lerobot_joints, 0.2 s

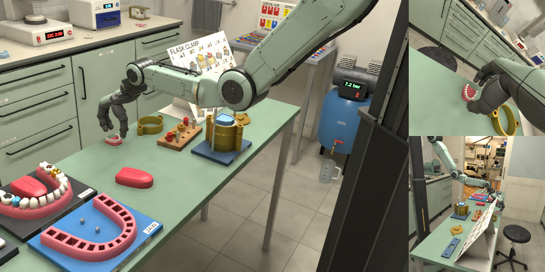R joints 54 30 58 -4 -51 3, 499 -562 901, -3 -2 -100, 56 -83 0, 55, tips 19 19 149, 30 94 150, 8 93 150, -13 48 79. Torso joints 796. Base. Camera 567 557 1489, -28 -83 -48, -95 29 6
{"j1.pos": 53.9, "j2.pos": 30.4, "j3.pos": 57.9, "j4.pos": -3.7, "j5.pos": -51.5, "j6.pos": 2.8, "grip.pos": 48, "thumb_x.pos": 19.4, "thumb_y.pos": 19.1, "thumb_z.pos": 148.6, "index_x.pos": 30.5, "index_y.pos": 93.7, "index_z.pos": 150.0, "middle_x.pos": 8.4, "middle_y.pos": 93.3, "middle_z.pos": 149.5, "ring_x.pos": -13.4, "ring_y.pos": 48.5, "ring_z.pos": 79.4, "t1.pos": 796.3, "forward.pos": 0.0, "left.pos": 0.0, "turn_left.pos": 0.0}

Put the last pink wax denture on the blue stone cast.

{"j1.pos": 53.7, "j2.pos": 30.7, "j3.pos": 54.6, "j4.pos": -4.4, "j5.pos": -48.1, "j6.pos": 3.9, "grip.pos": 48, "thumb_x.pos": 19.6, "thumb_y.pos": 18.9, "thumb_z.pos": 148.5, "index_x.pos": 31.2, "index_y.pos": 93.2, "index_z.pos": 149.7, "middle_x.pos": 8.4, "middle_y.pos": 93.5, "middle_z.pos": 149.3, "ring_x.pos": -13.4, "ring_y.pos": 47.8, "ring_z.pos": 79.2, "t1.pos": 796.3, "forward.pos": 0.1, "left.pos": 0.0, "turn_left.pos": 0.0}
